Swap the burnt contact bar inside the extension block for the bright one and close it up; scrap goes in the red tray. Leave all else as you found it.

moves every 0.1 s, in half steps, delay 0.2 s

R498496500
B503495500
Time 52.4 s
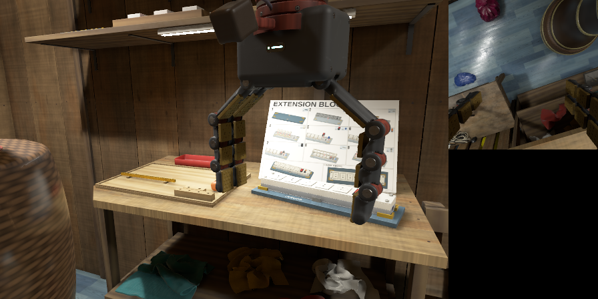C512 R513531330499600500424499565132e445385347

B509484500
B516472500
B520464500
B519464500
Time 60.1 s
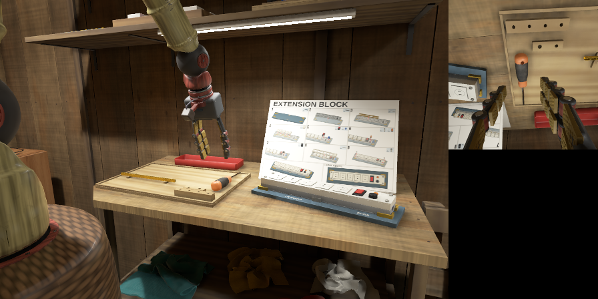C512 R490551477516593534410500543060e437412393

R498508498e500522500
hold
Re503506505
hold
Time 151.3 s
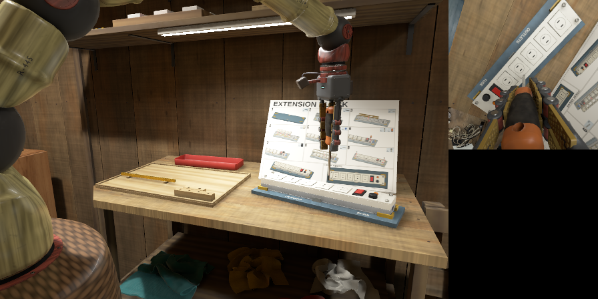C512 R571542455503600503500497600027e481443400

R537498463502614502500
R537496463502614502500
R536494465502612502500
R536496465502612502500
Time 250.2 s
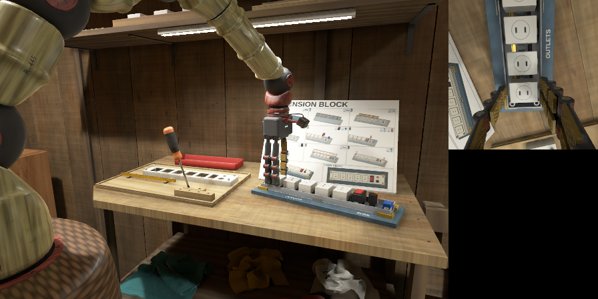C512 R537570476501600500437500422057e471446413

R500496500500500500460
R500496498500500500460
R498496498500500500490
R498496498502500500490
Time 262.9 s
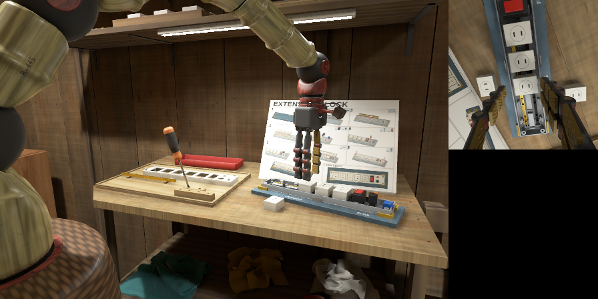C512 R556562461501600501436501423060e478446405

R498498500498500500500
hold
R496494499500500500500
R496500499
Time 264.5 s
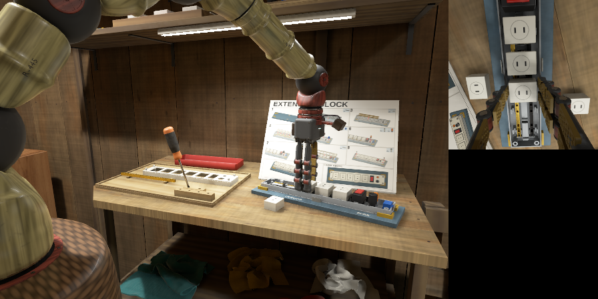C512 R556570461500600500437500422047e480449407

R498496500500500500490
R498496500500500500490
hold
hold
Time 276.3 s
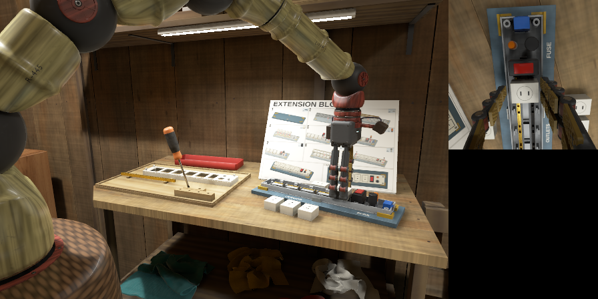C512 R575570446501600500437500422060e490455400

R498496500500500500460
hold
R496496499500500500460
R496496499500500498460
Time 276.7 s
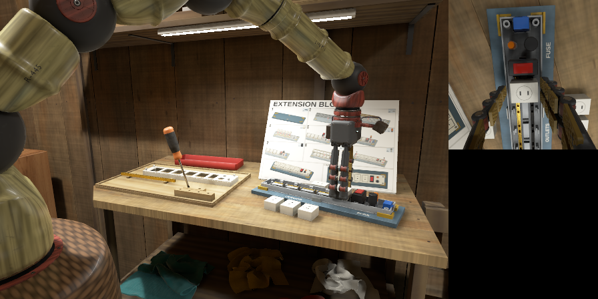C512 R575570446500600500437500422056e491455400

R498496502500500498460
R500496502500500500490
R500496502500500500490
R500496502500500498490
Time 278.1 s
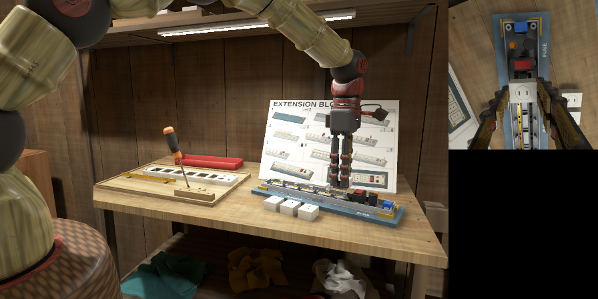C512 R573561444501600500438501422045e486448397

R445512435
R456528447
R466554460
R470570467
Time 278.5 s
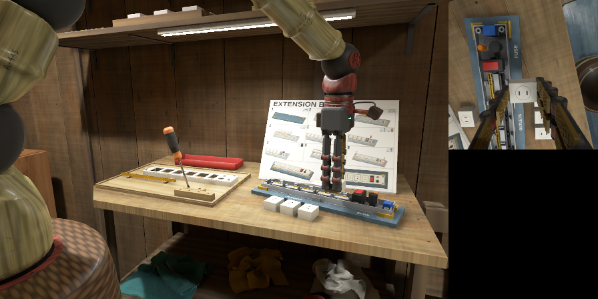C512 R563561431502600501438502422045e479440390

R480562477
R492540490
R496516499
R496504499
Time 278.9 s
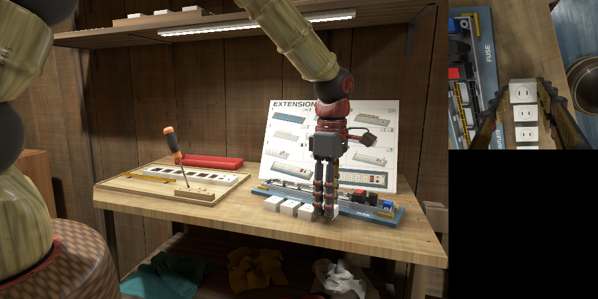C512 R558575425501600500438501422045e481443389

R496500499
hold
R496500499500500500515
hold
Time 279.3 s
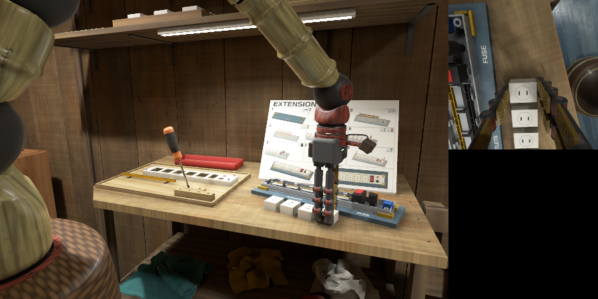C512 R558576425501600500438501422045e482443389

hold
hold
hold
hold
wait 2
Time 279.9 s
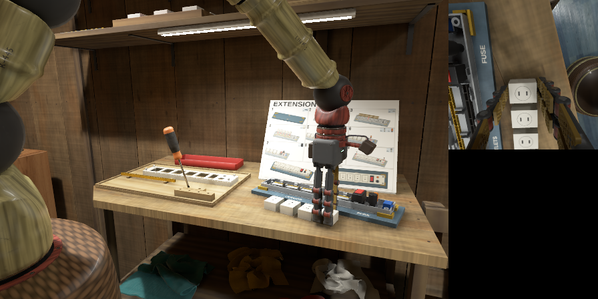C512 R558577425501600500438500422058e482443390

hold
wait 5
R494474501
R484456507500498498510
R465452521499494496500
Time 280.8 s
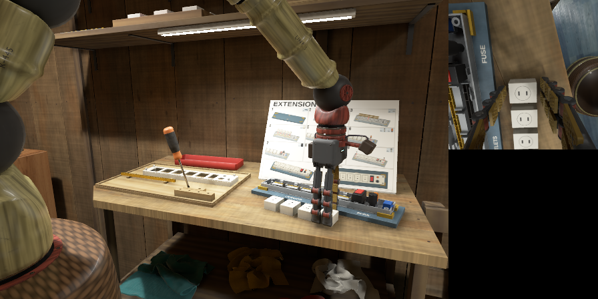C512 R558577425501600500438500422060e481442389

R439462536497490495500
R419464552497486493500
R405464561498484491500
R400464562498484491500
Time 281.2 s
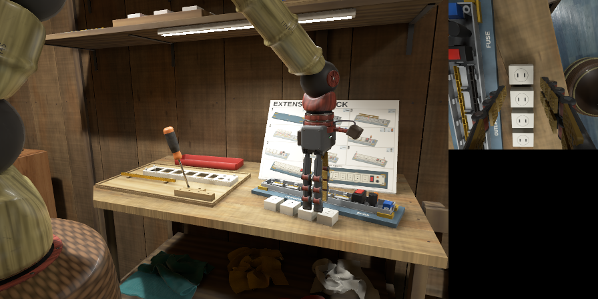C512 R549568431504600499442502419061e470434391

R400464562498484491500
R400466562495484493500
R400466564495484493500
R400466562495482493500
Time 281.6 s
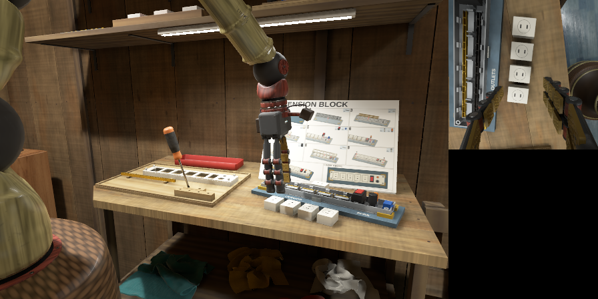C512 R528561444512599498453504412070e453426393

R400464562497482493500
R400464562497484493500
R400464562495484493500
R403464561495484493500
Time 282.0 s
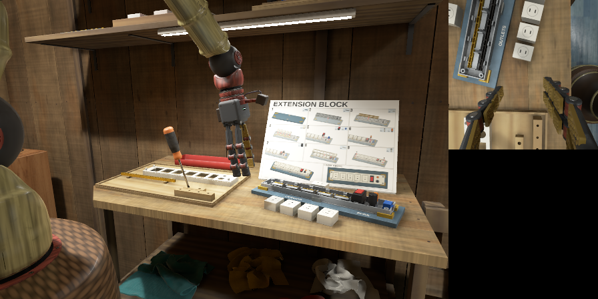C512 R506553458519598497465504407070e439421395

R403466561495484493500
R404472555495486495500
R407480549497488495500
R412498536498492498500
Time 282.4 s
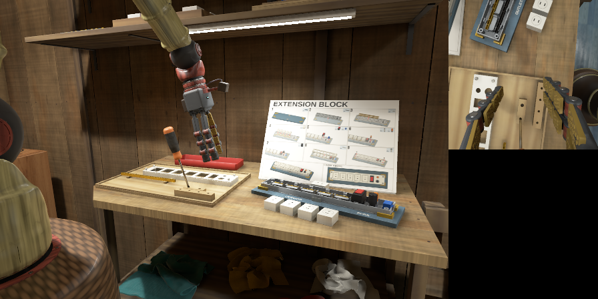C512 R485547472526596495476502403070e428419397

R417512523
R430518513
R447514509
R471506502
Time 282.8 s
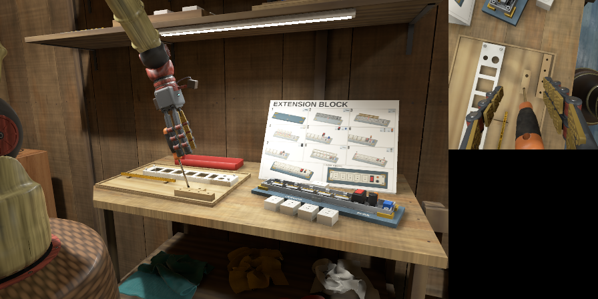C512 R466547479529595495481501402070e422420400

R490500498
hold
hold
hold
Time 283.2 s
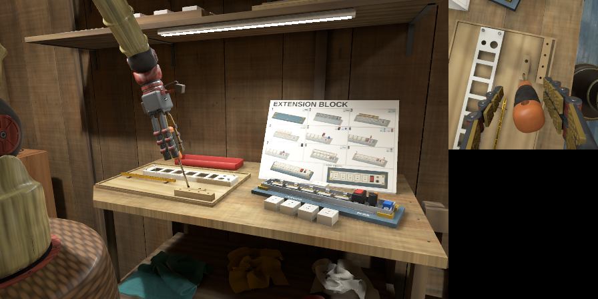C512 R460549480529596495481501402070e421420401

hold
R503498497
hold
hold
R501496496
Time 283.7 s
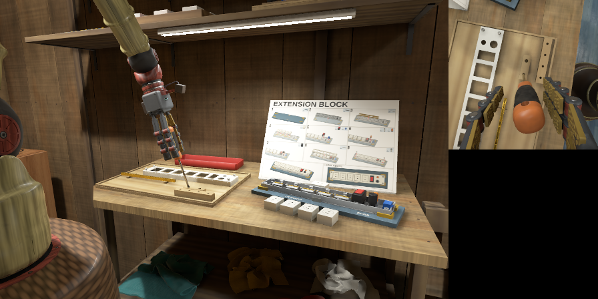C512 R461549480528596495481501402070e421420401

hold
R501500496500500500482
R504514493502500500500
R508530490504502499480
R510532492504502499500
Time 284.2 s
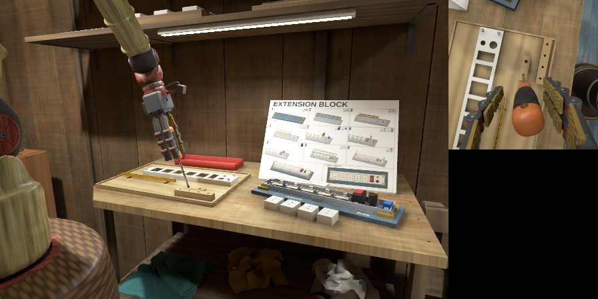C512 R461551479528596496481501402070e422421401

R507524495
R505510497
hold
hold
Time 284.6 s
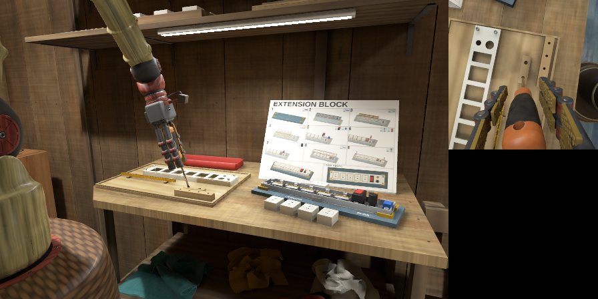C512 R463557478529596497480503402050e423422403

R501496496502500500460
R500498498502500500460
R500498498500500500460
hold
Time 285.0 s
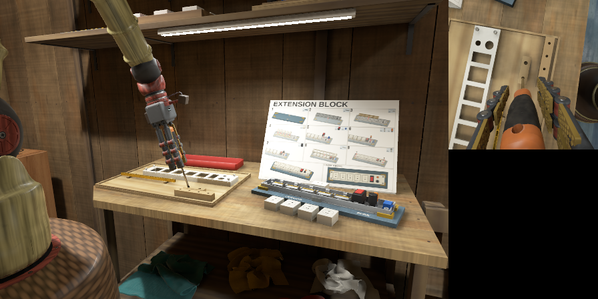C512 R463557478528596498480504402050e423422402

hold
R499496496500500500460
R499496496500500500460
R500496498
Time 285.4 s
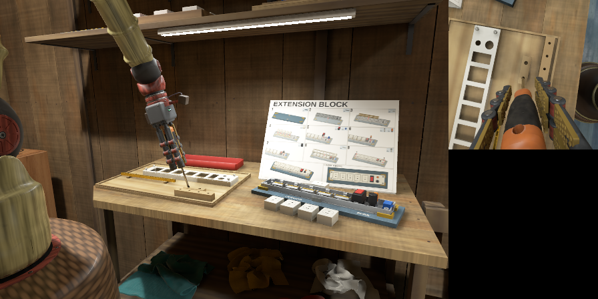C512 R463557479529596497480503402037e423422403

hold
hold
hold
hold
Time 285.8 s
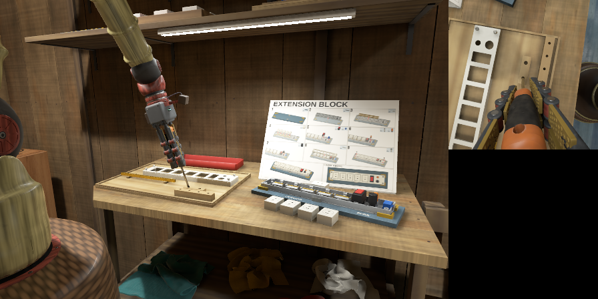C512 R463557479528596497480503402027e423422403

hold
hold
R498486498500500502500
R498474500499500504500
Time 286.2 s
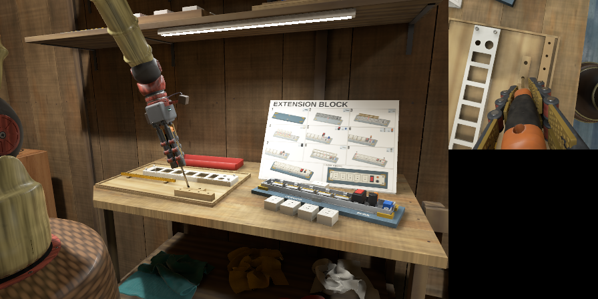C512 R463557478528596497480503402027e423422403

R500464502498500508500
R508462502496500509500
R527468506493506505500
R549480509491514496500
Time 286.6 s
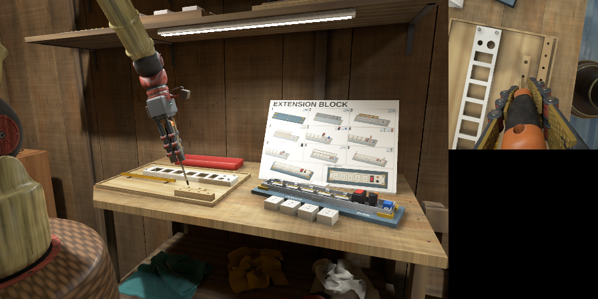C512 R463551479524597495480500402026e423421401

R577488515489522485500
R594492519487526477500
R604492521486528470500
R606494519486528468500
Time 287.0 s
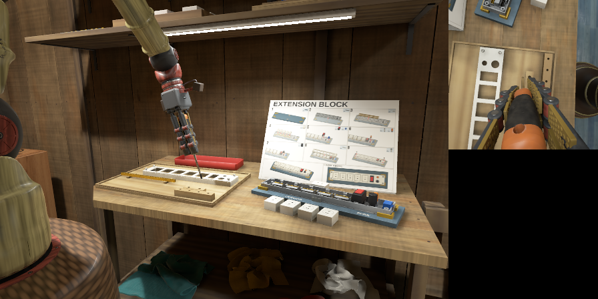C512 R475548482528595485468495405026e427423407

R606496519487528466500
R607498517489526467500
R597500515491522467500
R586502511492518472500
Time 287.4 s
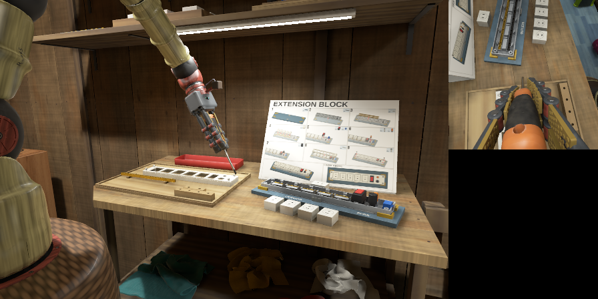C512 R501548488544583466445495416026e438438426

R561516501496512481500
R539532492498504489500
R521532488499500494500
R511524488
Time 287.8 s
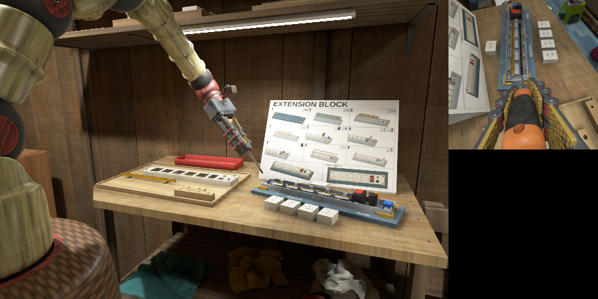C512 R515552489551575458437499422026e444448433

R504514493
R501504496
hold
hold
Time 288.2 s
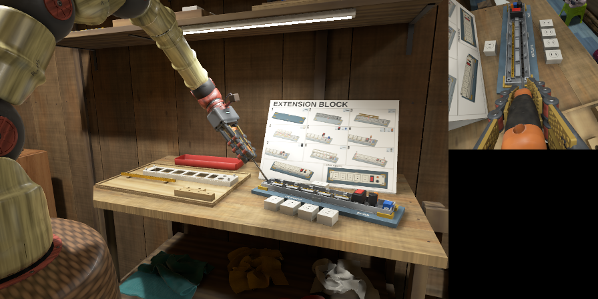C512 R517556488552574458437500422026e445449434

R504500493
R506504489
R506506491
R503504495
R500504498
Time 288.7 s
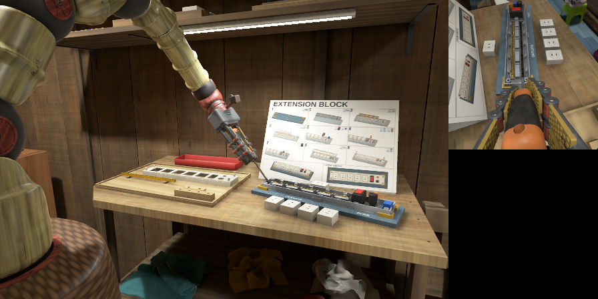C512 R518558487552574458437500422026e445450434

R498504498
hold
hold
hold
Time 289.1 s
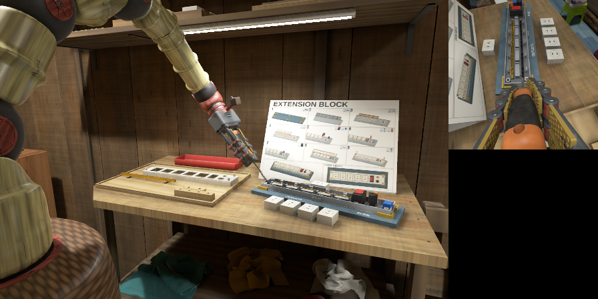C512 R518559487553574458437500422026e445450435

R503500495
R506500491
hold
R506498493
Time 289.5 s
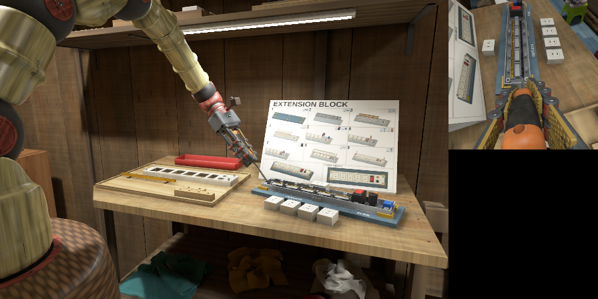C512 R518559487552574458437500422026e445450434

R506496493
R506490493
R504482493
R503474495
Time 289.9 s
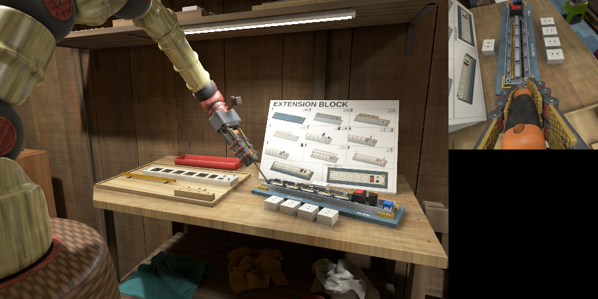C512 R518559486552575458437500422026e446450434

R505472497
R506472499
R510472502
R511472505
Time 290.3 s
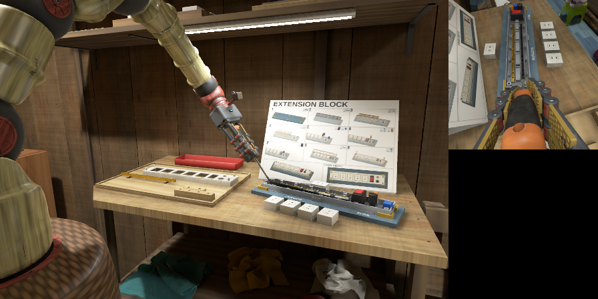C512 R519554486552575458437500422026e446448432

R509482504
R506492501
R502502500
R500508500
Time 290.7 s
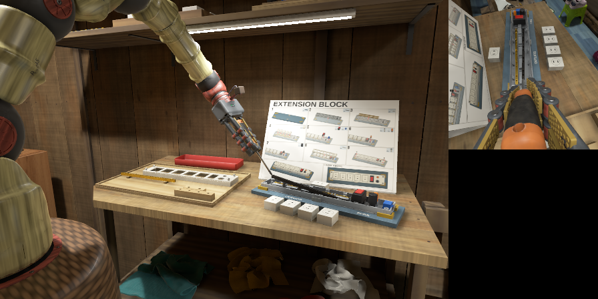C512 R521551488552575458437500422026e446447433

R493504503
R486494507
R488490508
hold
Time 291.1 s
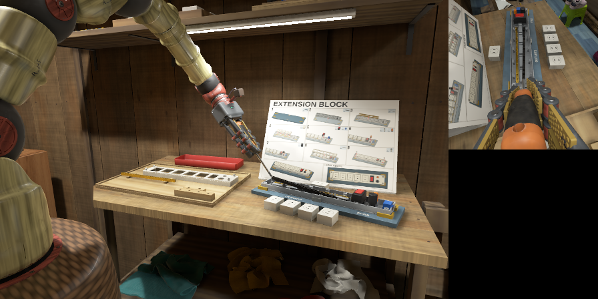C512 R519552489552574458437500422026e445449434

hold
hold
hold
R496490499
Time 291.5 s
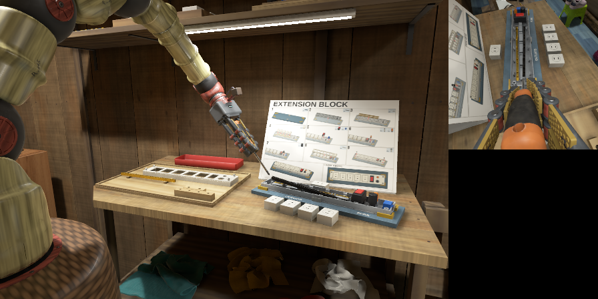C512 R519552490552574458437500422026e445449434

R491486502
hold
R492492498
R475492492503494507500
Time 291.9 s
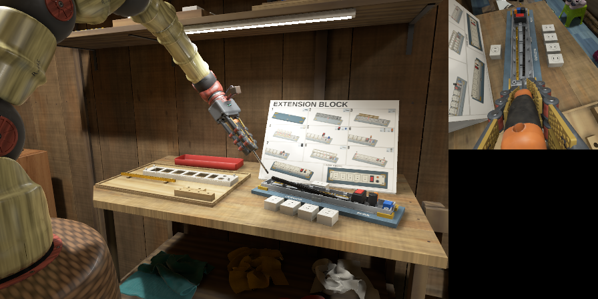C512 R518550490552574458437500422026e444448434

R449490489505488513500
R422486483508484520500
R406486481509482524500
R402488479509480526500
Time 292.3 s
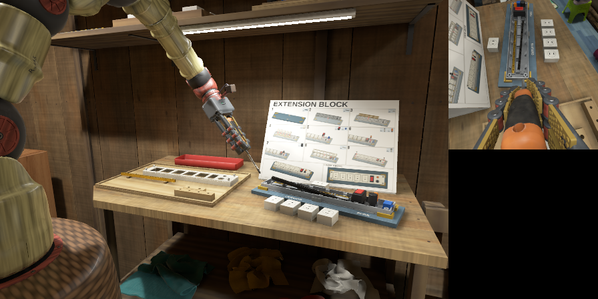C512 R508549489549580464444498417026e439440428

R404490479509480526500
R404492479509478524500
R404494479511478525500
R404494479511476525500
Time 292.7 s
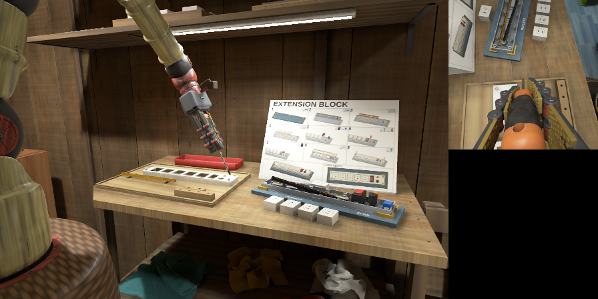C512 R487548485539589477458495409026e431429416

R406494479511476523500
R418496482510480519500
R434498483509484516500
R459510489506490511500
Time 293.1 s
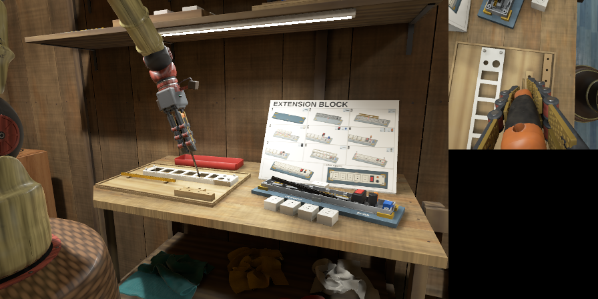C512 R467547481528595491475498403026e424421403

R481518494
R494514499500498502500
hold
hold
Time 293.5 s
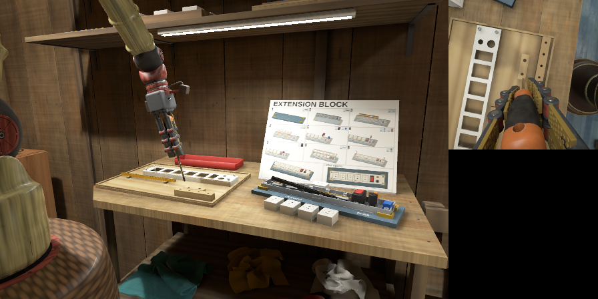C512 R461550480524597494480499402026e423420401

R499494494502500500500
R501496496
hold
hold
